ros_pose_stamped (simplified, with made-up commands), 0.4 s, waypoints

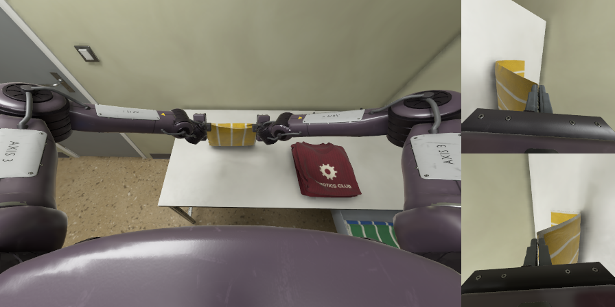R 661 -139 1066, 79 1 -61, -61 -1 -79, 3. L 650 129 1084, 79 1 -61, 61 0 79, 2. Base. Head 0 57. Camera 128 0 1637, 54 0 -84, 0 -100 0
right_pose: {position: {x: 0.6611, y: -0.1392, z: 1.0664}, orientation: {x: -0.639, y: 0.631, z: -0.310, w: 0.313}}
right_gripper: {position: 0.0028}
left_pose: {position: {x: 0.6502, y: 0.1292, z: 1.0843}, orientation: {x: 0.632, y: 0.637, z: 0.314, w: 0.310}}
left_gripper: {position: 0.0019}
base: {forward: 0.0000, left: 0.0000, turn_left: 0.000}
head: {pan: 0.001, tilt: 1.001}

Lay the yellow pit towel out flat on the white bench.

right_pose: {position: {x: 0.5540, y: -0.1410, z: 0.9621}, orientation: {x: -0.653, y: 0.647, z: -0.277, w: 0.280}}
right_gripper: {position: 0.0052}
left_pose: {position: {x: 0.5400, y: 0.1285, z: 0.9780}, orientation: {x: 0.646, y: 0.653, z: 0.283, w: 0.278}}
left_gripper: {position: 0.0000}
base: {forward: 0.0000, left: -0.0001, turn_left: 0.000}
